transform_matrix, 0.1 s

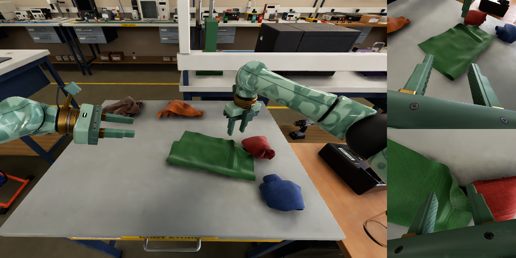R 602 -162 883, -1 0 -100, 33 -94 -1, 42. L 516 187 980, 31 -85 -42, -94 -34 -1, 50. Base. Head 0 43. Camera 196 0 1270, 73 0 -68, 0 -100 0
right matrix: 0.943 0.333 -0.007 0.602 0.333 -0.943 0.004 -0.162 -0.006 -0.006 -1.000 0.883; gripper: 0.042
left matrix: 0.137 -0.939 0.315 0.516 -0.398 -0.343 -0.851 0.187 0.907 -0.009 -0.421 0.980; gripper: 0.050
base: 0.000 0.000 0.000
head: 0.000 0.752

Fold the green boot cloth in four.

right matrix: 0.980 0.199 0.001 0.604 0.199 -0.980 -0.005 -0.160 0.000 0.005 -1.000 0.877
left matrix: 0.137 -0.939 0.315 0.516 -0.398 -0.343 -0.851 0.187 0.907 -0.008 -0.421 0.980
